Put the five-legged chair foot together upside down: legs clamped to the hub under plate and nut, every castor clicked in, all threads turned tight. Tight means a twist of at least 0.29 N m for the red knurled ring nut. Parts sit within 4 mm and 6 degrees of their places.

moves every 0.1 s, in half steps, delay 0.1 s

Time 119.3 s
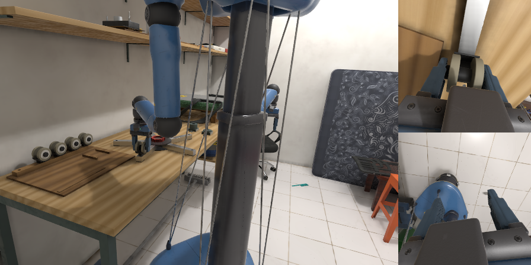C518 R609597592500600500600500497076e564561530 L437614524500600500598500481058e477560455

hold
hold
L500498500500500503519
L500500500
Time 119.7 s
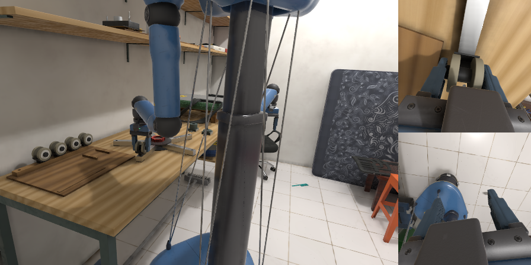C518 R609597592500600500600500497076e564561530 L437613524501600500598499481058e477560455

hold
hold
hold
hold
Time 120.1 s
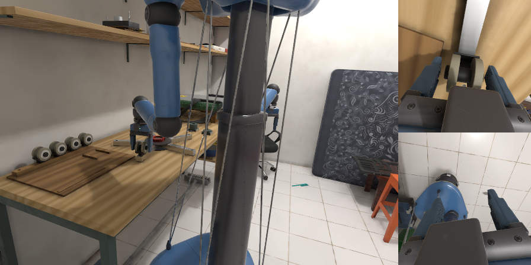C518 R609597592500600500600500497076e564560530 L437613524500600500598500481077e477560455

hold
hold
L500476500
L500450500
L500430500
